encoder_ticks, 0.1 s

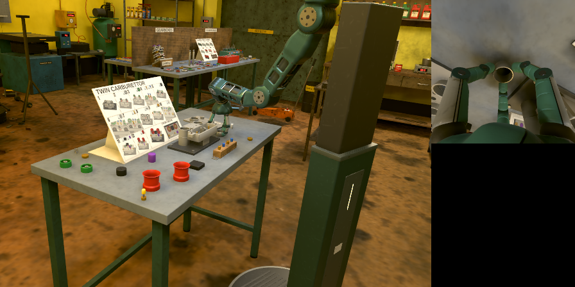R joints -7 23 73 -39 -84 -106, 532 -10 24, 0 0 -100, -39 92 0, 37, tips 0 -26 153, 23 13 153, -23 13 153. Torso joints 811. Base. Camera -660 1031 545, 71 -61 -35, -63 -78 7
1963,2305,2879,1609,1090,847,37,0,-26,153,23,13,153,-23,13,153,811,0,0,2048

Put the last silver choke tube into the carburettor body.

1961,2307,2901,1610,1069,834,21,0,-20,150,13,7,148,-13,7,148,811,0,0,2048
